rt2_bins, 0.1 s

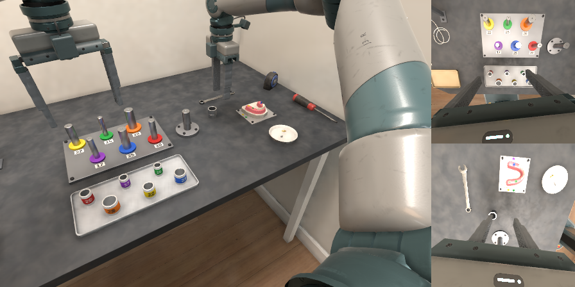R 670 -527 119, -2 0 -100, -97 22 2, 60. L 642 -120 222, 0 0 -100, 0 -100 0, 128. Camera 122 -57 498, 59 -48 -64, -63 -78 0

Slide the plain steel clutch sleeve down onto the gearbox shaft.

0 133 129 121 128 128 135 135 128 128 128 128 128 128 0
